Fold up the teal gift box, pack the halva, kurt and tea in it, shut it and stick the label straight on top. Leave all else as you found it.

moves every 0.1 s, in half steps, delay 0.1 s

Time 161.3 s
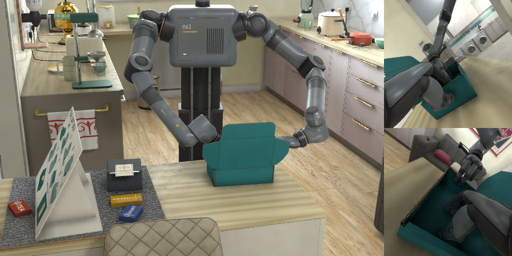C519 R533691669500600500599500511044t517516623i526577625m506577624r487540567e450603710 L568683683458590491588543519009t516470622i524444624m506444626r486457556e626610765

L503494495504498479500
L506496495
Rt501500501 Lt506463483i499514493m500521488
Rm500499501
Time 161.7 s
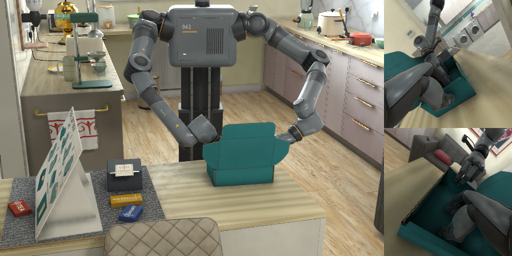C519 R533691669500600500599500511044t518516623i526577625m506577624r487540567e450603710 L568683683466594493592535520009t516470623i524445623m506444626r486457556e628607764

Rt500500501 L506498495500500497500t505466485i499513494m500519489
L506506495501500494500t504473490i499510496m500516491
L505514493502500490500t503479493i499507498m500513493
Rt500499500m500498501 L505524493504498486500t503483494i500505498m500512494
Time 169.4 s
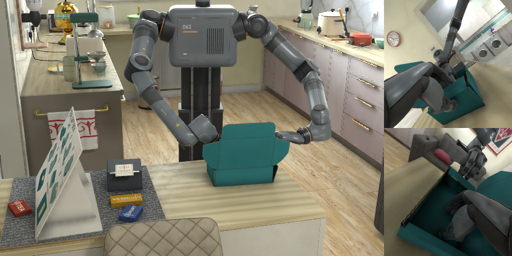C519 R533690669499600500599501511045t517516624i526577625m506577625r487540567e450603710 L568677683445582485579557521045t516484624i526423625m506423625r487460567e622618772

L487514490511500466500t501499500e523464481
L488518492511498466500
Rt499500500 L488520492509500467500
Ri500505501 L491520492508500465500
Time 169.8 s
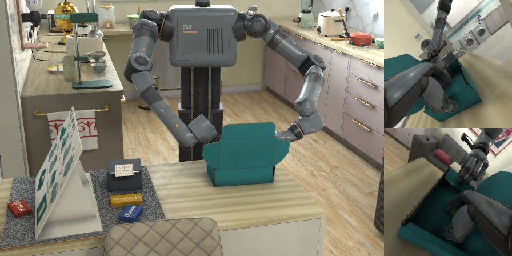C519 R533691669500600500599500511044t517517623i526577625m506577625r487540567e450603710 L566681682468594492592533524045t517484624i526423625m506423625r487460567e626611767

L494520492508500465500t500498500
L495518494509502467500
Rt499500501 L499514493509502470500t500498499
Ri500504501 L502510493505502481500
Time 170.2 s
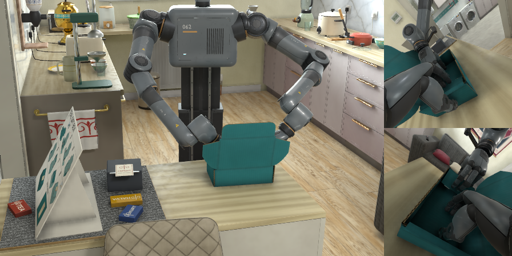C519 R533691669500600500599500511044t517517623i526577625m506577625r487540567e450603710 L565684682491600498597510524044t517484624i526423625m506423625r487460567e627607761

hold
Rm500501501
Rt499499500
L501504494t500501501
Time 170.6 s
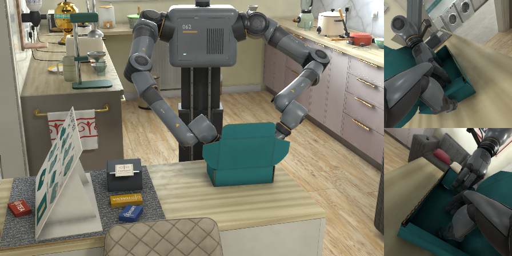C519 R533690669499600500599501511043t517517624i526577625m506577625r487540567e450603710 L566684682496600499597504523043t517483623i526423625m506423625r487460567e627607760

Rt499499500
L503504495499500498500t500496501i499505500
L505508496492500496500t500495500
L506510495488500494500t500494500i499505500
L506510495485500494500t500493498i500504499m500503499
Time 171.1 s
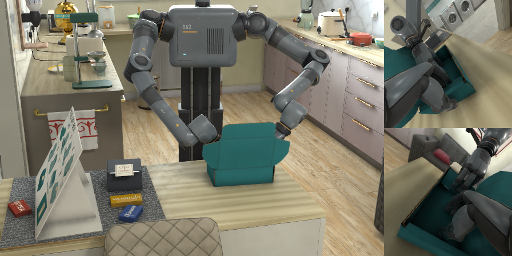C519 R533690669499600500599501511043t517517624i526577625m506577625r487540567e450603710 L566685682498600494597503523039t517480624i526426625m506423625r487460567e627606762

Rt499498500 L506510495485500494500t500494499r500500498
Rm500502501 L506510495485502494500t500494499i500505499m500504499e507492512
L507510492485502494500m500503500r500500498
L507510492485502494500t500495499i500506499m500503500r500500498
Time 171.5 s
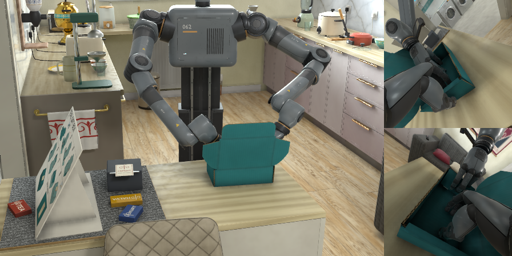C519 R533690669500600500599500511044t517517624i526577625m506577625r487540567e450603710 L567686682503598481598501522030t517475623i526428624m506427624r487460565e629605765

L506512495485500494500t500494499i500506499m500504500
L506512495485500494500t500494499i500506499m500504499r500499498
Rt498498500 L506510495488502494500t500494499i500506499m500504499
Ri500504500 L505510493491502495500t500493498i500506499m500504499
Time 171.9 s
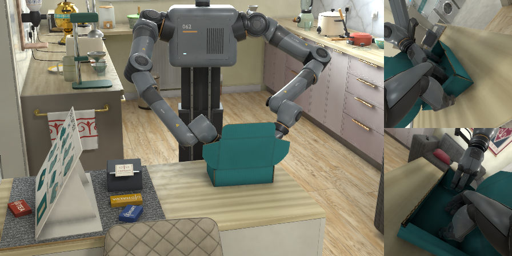C519 R533690669500600500599500511044t517517624i526577625m506577625r487540567e450603710 L568688682508595470598499521021t517469622i525433624m506432623r487459563e629606768

L505508493492500496500t500493498i500506499r500500499
Lt500493499i500506499m500504500
Lt501492499i499507499
Lt501491498i499509498m500505499r500500499
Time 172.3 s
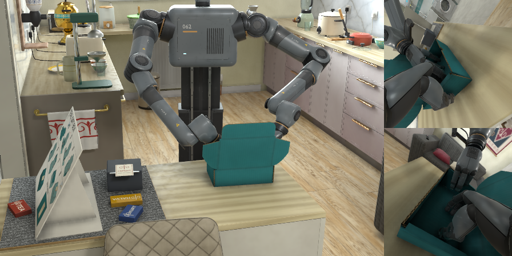C519 R533691670499600499599501510044t517517624i526577624m506577624r487540567e450602710 L569688682509594467598498521016t517467622i525434624m506434623r487459562e629607770

Lt501489497i499510498m500506498
Rt499498500 L502506493t501487496i499511497m500507498
Lt501486496i499511497
Ri500503501 Lt501485495i499511497m500507498r500500499
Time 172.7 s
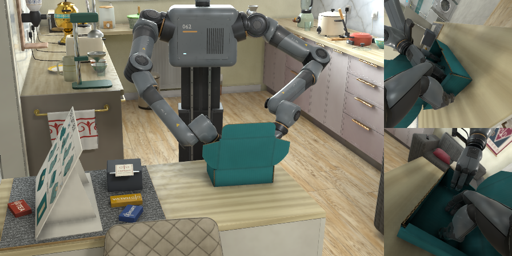C519 R533691670499600499599501511044t517517624i526577624m506577624r487540567e450602710 L569688682509594466598498521015t517467622i525435624m506436623r487459561e629607770

Lt502483495i499512497m500507497
Lt502482494i499513497m500508497
hold
L504506492501502507500t502480493i499514496m500509496r500499499
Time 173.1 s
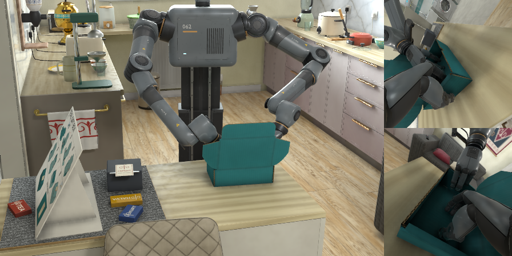C519 R533691670499600500599501510044t517516623i526577624m506577624r487540567e450603710 L569688682509594466598498521014t517467623i525436625m506437623r487459560e629607770

L508504494497508518500
L511504494494510525500t502478492i499514495m500510496
Rt499499500m500503501 L509502492495510529500t503477491i499516494m500511495
Rm500503501 L508500494495512529500m500513494
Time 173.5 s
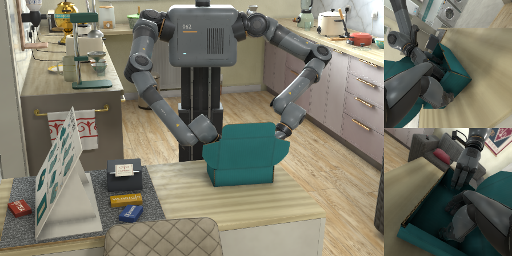C519 R533691670499600500599501511044t517516623i526577624m506576624r487540567e450603710 L569688682494593464598512516011t517464622i525437625m506437623r487458559e631604770

Rm500503502 L507498492495512529500t503478491i499517494r500500499
Ri500503502 L507498492495512532500
Rm500503502 L508496494495510532500t502477491i499516494m500513494
L505494493496508527500t502477490m500513493
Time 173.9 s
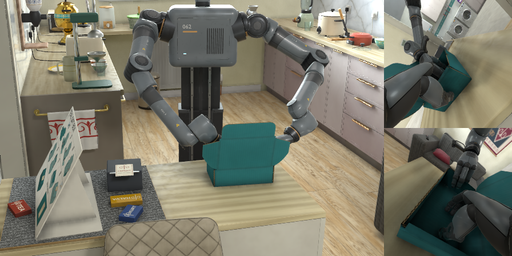C519 R533690669500600500599500511044t516516623i526576625m506576625r487540567e450603710 L570687682468587461593536505005t517462622i525441624m506440623r487458559e627612773

Rt501500500 Lt503475489i499515494m500514493r500500499
Rt501501500i500504500m500504501 L499494493
Lt503473488i499516494m500514493
Lt503472487m500514492r500500499
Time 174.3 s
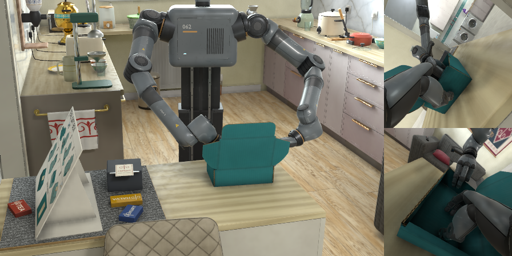C519 R533690669500600500599500511045t517516623i526577625m506577625r487540567e450603710 L570687682464585461591540504005t517463622i525442624m506441623r487458558e626614773

Lt503471486m500515492
L499496493506502501500t503474489i499513495m500513493
L498500494517500496500t502479492i499511496m500511494
L497504493527496491500t501483494i499509497m500509495r500499499
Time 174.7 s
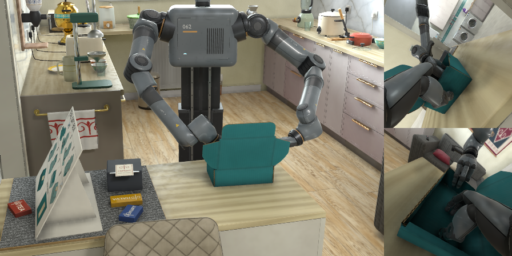C519 R533690669500600500599500511045t517516623i526577625m506577625r487540567e450603710 L570687682466587464592538506004t517462622i525442624m506441623r487458557e626612771

L495508494531496488500t501485495e509472460
Rt500501500 L495514494534496488500t502487495i500507497m500508495e505474455
L495520494536496487500t502487496m500507496
Rt501502500 L498524494531498488500t503487496i500505498m500506497
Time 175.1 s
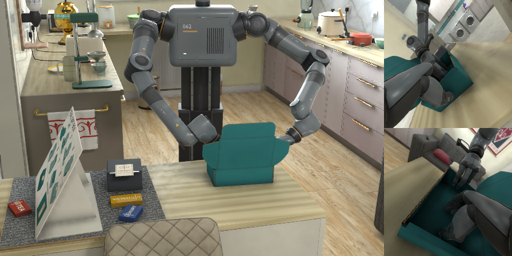C519 R533690669500600499599500510045t516516623i526577625m506577625r487540567e450603710 L569687682477596484595525516005t515464623i524443624m506442622r486457555e628606764

Rm500503501 L500526497521498494500t504485495m500503499
Ri500502500 Lt504483494i500506498m500504499
hold
hold
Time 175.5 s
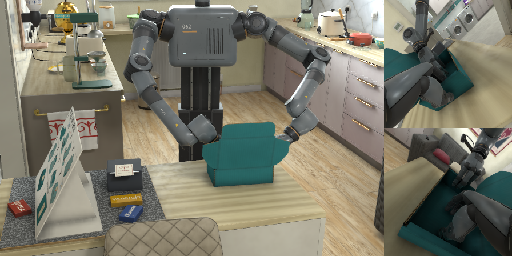C519 R533691669500600499599500510045t517517623i526578625m506578625r487540567e450603710 L569687682480597488596522518006t515465623i524444623m506442623r486457555e628605762

Ri500501501 Lt502492498i500503499m500502499r500500501
Rm500502501 Lt500501500i500500499m500500499r500500501
Li500499500m500499500r500500501
Rt501501501i500500501 Lt500501500i500498500m500498500r500500501
Lt500501499i500497500m500497500
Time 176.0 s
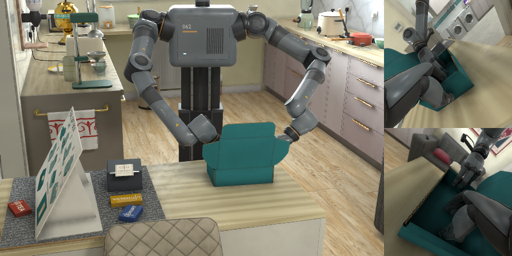C519 R533690669500600499599501510044t517517624i526578625m506578625r487540567e450603710 L569687682480597488596522518010t515468624i525442623m506441623r486457554e628605762

Lt500502500i500497500m500496500
Rm500501501 Lt501509500i501491501m500491501r500500504
Lt502515500i501485501m500485501r500502509
Li501485501m500486501
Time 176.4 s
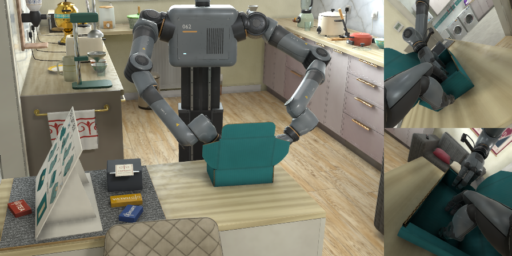C519 R533690669499600499599501510044t517517624i526577625m506577625r487540567e450603710 L569687682480597488596522518032t516478623i526430624m506429624r487459558e628605761

Rt501501499 Lr500502512
Rt501501499i500500501 Lr500500511
Lr500500511
Li500499500r500499510
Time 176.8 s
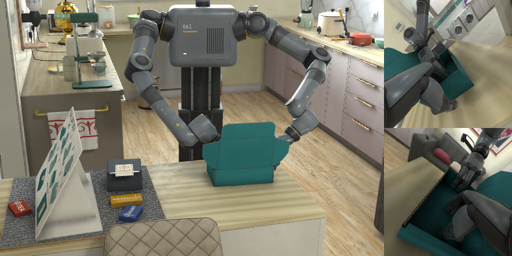C519 R533690670500600499599500510042t518518623i526576625m506576625r487540567e450603710 L570686682480597488596522519043t517483623i526424625m506423624r487461564e628605762

Rt499499500i500501500 Lr500499510
L497504500512502496500r500498510
L496460501515500493500r500497510
L497428500515492496500
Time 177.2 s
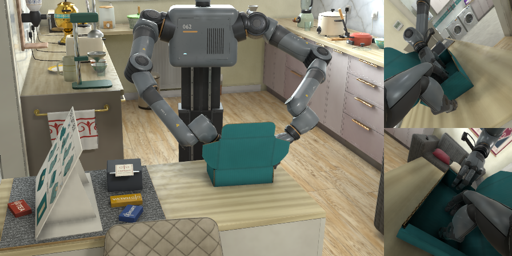C519 R534691670499600500599501510042t517517623i526576624m506576624r487540567e450603710 L569682682482598492596519520044t517484623i526423625m506423624r487460573e630602762

Ri500502501 L507426502516482500500r500500497
L515448503516474507500r500501494
Rt499498501m500503502 L521472501514470512500r500501494
L524488498514468514500r500501496e513474523
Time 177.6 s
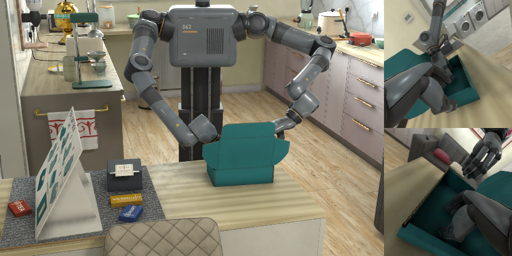C519 R533691669500600500599500510042t517518623i526577625m506577624r487540567e450603710 L572669684480598499590519539044t517484623i526423625m506423624r487459569e634593766

L522492498513466516500
Rt499498500 L522496498513466516500
Rt498498500m500504501 L522496498513468516500r500500499
Rt498497500i500502501 L522498498511468514500
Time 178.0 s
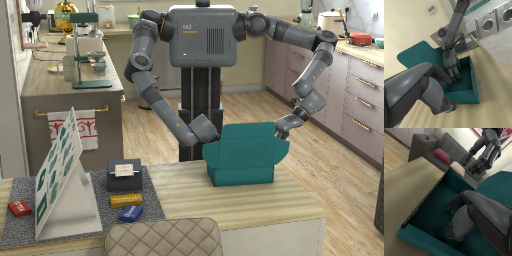C519 R533690670499600500599501511042t517517624i526576625m506576625r487540567e450603710 L576667685468595501574524562044t517484623i526423625m506423624r487460567e637588771

L520498499511468514500
L520498499511468514500
Ri500503501 L522498498511468514500
Rm500504501 L522498498511466514500
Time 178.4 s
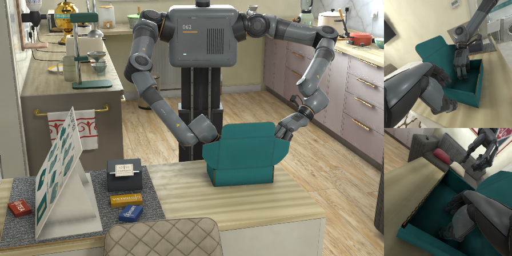C519 R533690669499600500599501510042t517517624i526576625m506576625r487540567e450603710 L580665686458591500554525581044t517484623i526423625m506423624r487460567e638584776

Rt498497500 L520498499513466516500
Rm500505501 L522498498511468517500
L522498498511468514500
Rt499497500i500503500 L520500496513468516500
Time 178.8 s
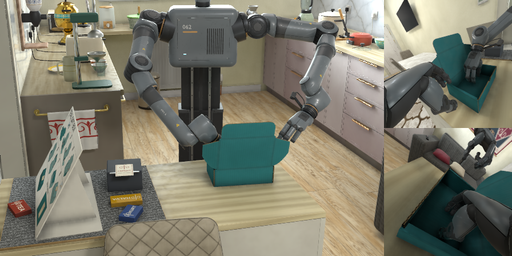C519 R533690669499600500599501510043t517517624i526576625m506577625r487540567e450603710 L584664686449586496528522593044t517484623i526423625m506423624r487460567e639579779

L522500492513468516500
L523500487513468516500
L522500477512470518500
Rt499497500 L518504478510478515500
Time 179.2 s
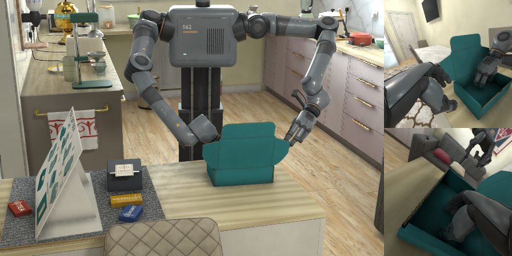C519 R533691669499600500599501510044t516517623i526577624m506577624r487540567e450603710 L589663684439578489500514599044t517484623i526423625m506423624r487460567e639576780

Ri500503501 L509504485505490506500
hold
Rt499497500
Rm500503502
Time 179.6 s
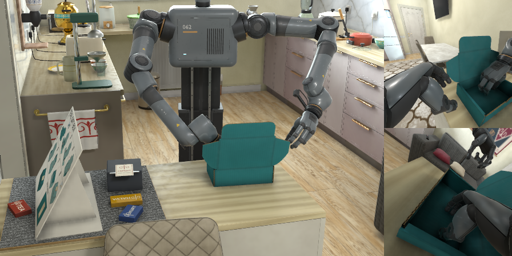C519 R533691669499600500599501511044t516517623i526577624m506577624r487540567e450603710 L590663683438577488497513599044t517484623i526423625m506423624r487460567e639576779

L507508471505494506500
L518514429511486517500
L510516407513484523500
L491516412513486523500
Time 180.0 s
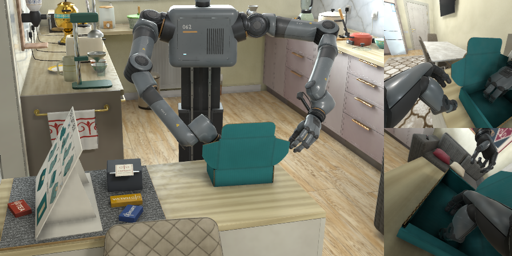C519 R533691669500600500599501511045t516515623i526576624m506577624r487540567e450603710 L591665671431571488488505599044t517484623i526423625m506423624r487460567e638583772

Rt500499501i500503502 L468512438510490515500
L447508466
Ri500504501m500504502 L452504485
Rt501500500 L478502492
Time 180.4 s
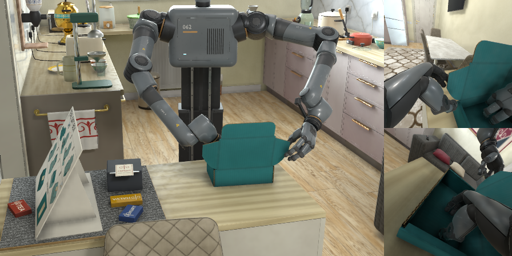C519 R533690669500600500599500511045t516515624i526577625m506577625r487540567e450603710 L581666663427567488484500599044t517484623i526423625m506423624r487460567e635583761

hold
hold
hold
hold
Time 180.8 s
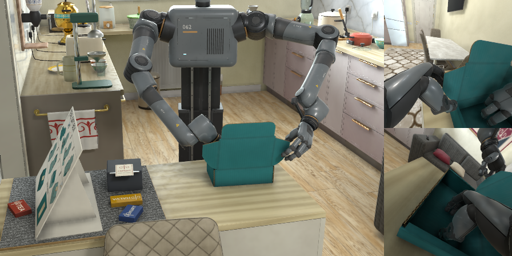C519 R533690669500600500599500511045t516515624i526577625m506577625r487540567e450603710 L581665663427567488484501599044t517484623i526423625m506423624r487460567e635582761

Rt501501500 L502500512
Rm500503502 L504496527
L504494533
Rt501501500 L502496534
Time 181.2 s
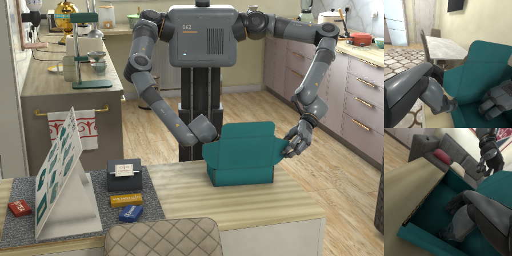C519 R533690669500600499599500511045t516515624i526577625m506577625r487540567e450603710 L581664669427567488484500599044t517484623i526422625m506423624r487460567e637580765

Rt501502500 L499500531
Rm500502501 L495504532500498500500i500502500
L489506532497494500500i500503500
L485506530494494499500m500501501
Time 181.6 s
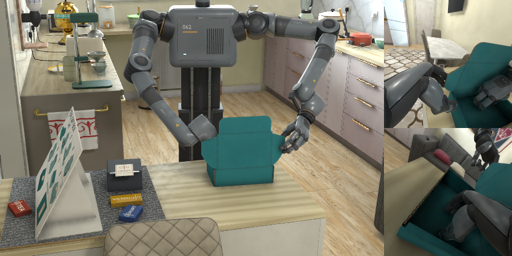C519 R533690669500600500599500511045t516515624i526577625m506578625r487540567e450603710 L580664677428567485482502598047t517484623i527419625m506422624r487460567e638576770

Rt502503499 L491506518496496501500i499507500e503500516
Li499508499e502508512
Rt502503500 L497504497i499509499
Rt500500501 Li499509499
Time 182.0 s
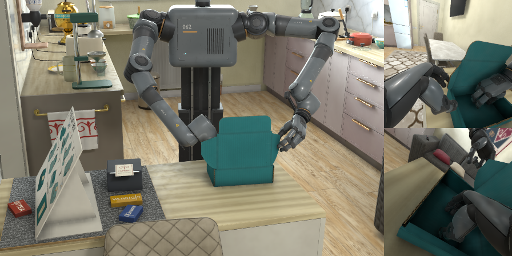C519 R533691669500600500599500511042t518518623i526577625m506577625r487540567e450603710 L579664679428567482479504598045t517484623i526421625m506423625r487460567e638576772

Rt499499500m500502501 L499504496
Rt499498500 Li499508499
hold
Rt498498500
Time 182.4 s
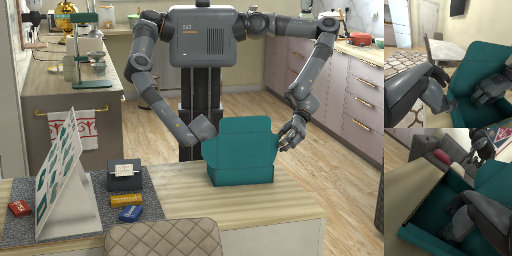C519 R533691669500600500599500511043t518518623i526577625m506577624r487540567e450603710 L579664680428567482479504598044t517484623i526424625m506423625r487460567e638576772

hold
L487506500497496500500
Rt499498501 L467506506489488499500
L453506505483482498500
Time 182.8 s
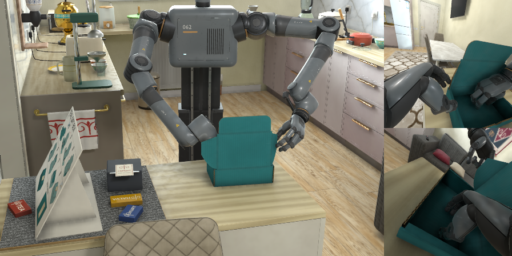C519 R533691669500600500599500511043t517517623i526576625m506577624r487540567e450603710 L575664681430566473473510596043t517484623i526426624m506423625r487460567e638575771

Rt499498501 L448506496480478498500i500503499
L452504482479478496500i500502500
Rt499497500 L456506471479478496500
Ri500504500 L460506463480476498500i500499500
